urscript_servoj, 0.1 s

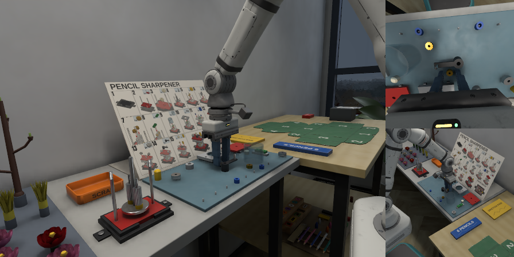R joints 13 21 120 0 38 -3, 489 -103 27, 1 0 -100, 18 98 0, 30. Torso joints 390. Camera 184 458 245, 57 -80 -19, -82 -58 -5
servoj([0.2352, 0.3752, 2.1012, 0.0018, 0.6594, -0.0605])
rq_move(186)
set_torso([0.390])

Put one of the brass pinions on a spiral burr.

servoj([0.2342, 0.3839, 2.1071, 0.0019, 0.6442, -0.0595])
